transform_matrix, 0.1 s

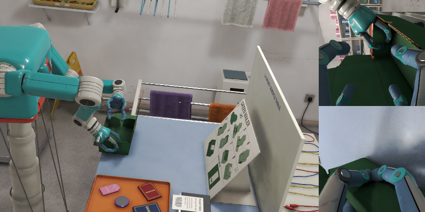R 455 -135 35, 71 -6 -70, -44 74 -52, 12, tips 0 -6 120, 7 0 120, 0 19 120, -16 0 121. L 441 54 104, -4 -99 -16, -70 15 -69, 75, tips 0 42 123, 46 0 123, 0 -46 123, -46 0 123. Base. Camera 481 -1591 1087, 9 87 -49, 99 -5 9
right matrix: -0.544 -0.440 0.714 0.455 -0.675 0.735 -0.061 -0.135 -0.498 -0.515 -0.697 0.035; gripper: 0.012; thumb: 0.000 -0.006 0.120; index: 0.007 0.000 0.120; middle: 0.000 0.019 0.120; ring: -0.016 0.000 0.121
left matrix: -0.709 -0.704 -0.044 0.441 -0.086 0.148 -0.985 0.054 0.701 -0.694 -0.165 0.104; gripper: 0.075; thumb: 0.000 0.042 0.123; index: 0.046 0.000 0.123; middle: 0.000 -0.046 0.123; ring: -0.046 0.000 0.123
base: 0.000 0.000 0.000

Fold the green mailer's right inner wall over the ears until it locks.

right matrix: -0.546 -0.442 0.712 0.455 -0.675 0.735 -0.062 -0.134 -0.496 -0.514 -0.700 0.034; gripper: 0.000; thumb: 0.000 0.012 0.106; index: -0.015 -0.009 0.103; middle: 0.002 0.014 0.118; ring: 0.011 -0.008 0.100
left matrix: -0.736 -0.676 -0.037 0.444 -0.077 0.138 -0.987 0.054 0.673 -0.724 -0.153 0.091; gripper: 0.085; thumb: 0.000 0.052 0.123
